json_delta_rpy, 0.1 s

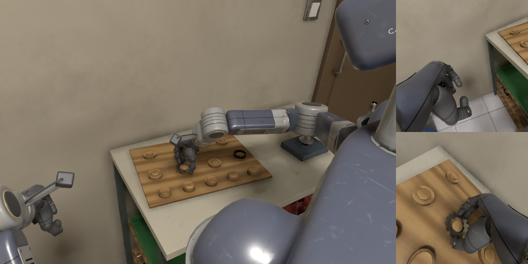R 563 -107 834, 2 0 -100, 99 -16 2, 48, tips 15 15 124, 24 76 125, 6 78 125, -10 40 59, -21 41 53. L 502 303 912, 6 -33 -94, -98 15 -11, 11, tips 17 -28 107, 18 -65 108, 6 -44 74, -10 -40 66, -21 -39 60. Base. Camera -21 383 1405, 63 -58 -51, -66 -75 4

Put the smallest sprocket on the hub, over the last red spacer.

{"right": {"position": {"x": -0.6, "y": -1.4, "z": 7.5}, "grip": 0.34, "middle": {"middle_x": 0.0, "middle_y": -1.9, "middle_z": 0.1}, "little": {"little_x": 0.2, "little_y": -0.3, "little_z": -1.0}}}
